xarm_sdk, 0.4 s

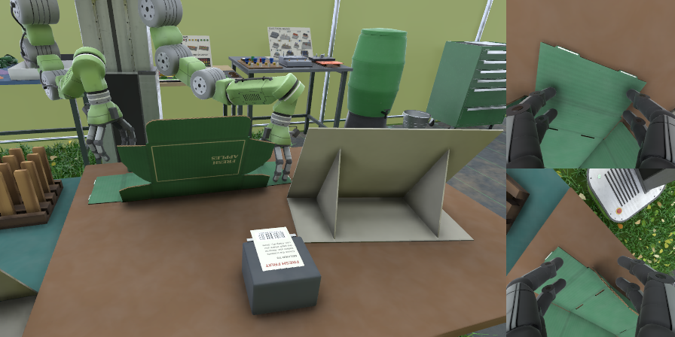R 386 55 72, 6 13 -99, -80 60 3, 80, tips 19 -48 147, 18 48 146, -18 48 147, -18 -48 146. L 454 522 21, 9 -20 -98, 90 43 -1, 104, tips 18 61 147, 18 -59 147, -18 -61 147, -18 60 147. Base. Camera 1344 322 486, -88 15 -45, 15 99 3
right.set_servo_cartesian([386.1, 55.2, 71.9, 178.1, 8.1, -127.1])
right.set_gripper_position(537)
right.move_thumb(18.6, -47.8, 146.7)
right.move_index(18.4, 47.9, 146.3)
right.move_middle(-18.4, 47.7, 146.7)
right.move_ring(-18.4, -47.7, 146.2)
left.set_servo_cartesian([453.9, 521.7, 21.1, -179.7, 12.5, 115.7])
left.set_gripper_position(702)
left.move_thumb(18.2, 60.7, 146.9)
left.move_index(18.4, -59.5, 146.7)
left.move_middle(-18.4, -60.8, 146.7)
left.move_ring(-18.4, 60.5, 147.0)
base.move(0.0, 0.0, 0.0)

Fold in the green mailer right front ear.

right.set_servo_cartesian([433.2, 62.0, 45.4, 180.2, 7.3, -130.5])
right.move_thumb(18.5, -47.9, 146.6)
right.move_index(18.4, 47.9, 146.2)
right.move_middle(-18.4, 47.4, 146.4)
right.move_ring(-18.4, -47.7, 146.3)
left.set_servo_cartesian([453.7, 517.3, 3.1, -180.0, 14.0, 115.8])
left.set_gripper_position(603)
left.move_thumb(18.8, 51.4, 148.4)
left.move_index(18.4, -30.6, 148.7)
left.move_middle(-18.4, -61.2, 146.4)
left.move_ring(-18.4, 61.1, 146.2)
